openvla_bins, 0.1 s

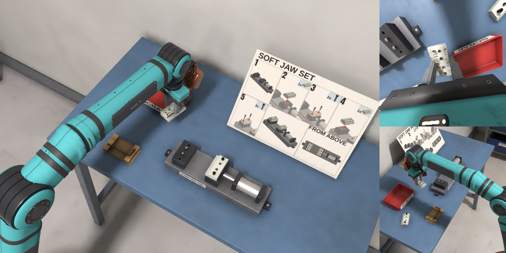R -58 -66 1381, -5 56 82, -70 -61 38, 31. Camera 1240, 5 -56 -83

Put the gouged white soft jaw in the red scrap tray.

122 113 140 126 133 137 1
